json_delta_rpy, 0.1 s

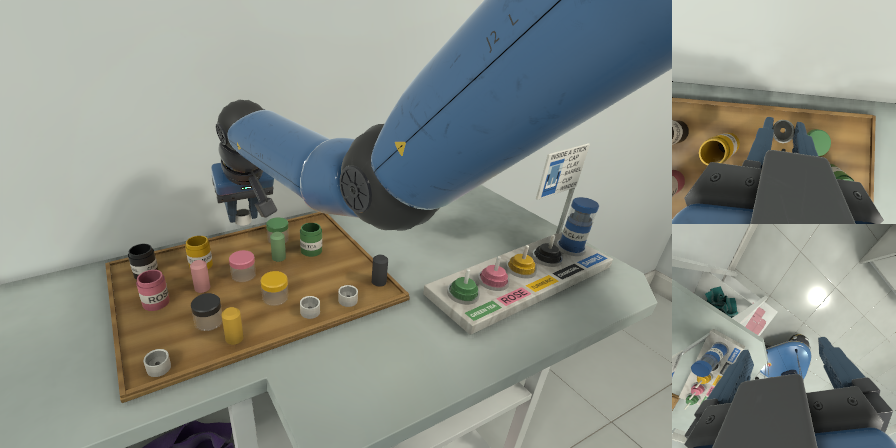R 637 -213 205, 0 0 -100, -17 -99 0, 94. L 601 623 78, 43 21 -88, 45 -89 0, 30. Base. Camera -103 397 475, 86 6 -51, 8 -100 1

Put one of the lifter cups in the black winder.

{"left": {"position": {"x": -6.6, "y": -19.8, "z": 5.5}, "rotation": {"roll": 0.0, "pitch": 0.0, "yaw": -1.0}, "grip": 0.28}}
